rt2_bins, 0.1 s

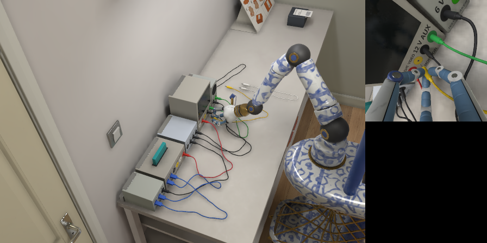R 625 -70 873, 82 0 -58, -58 -1 -82, 7, tips 0 -11 144, 11 7 145, -9 5 145. Base. Camera 68 1230 2287, 35 -61 -71, -90 -43 -8

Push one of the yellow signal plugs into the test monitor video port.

0 128 128 127 129 129 128 255 128 128 128 127 128 127 128 128 128 128 128 128
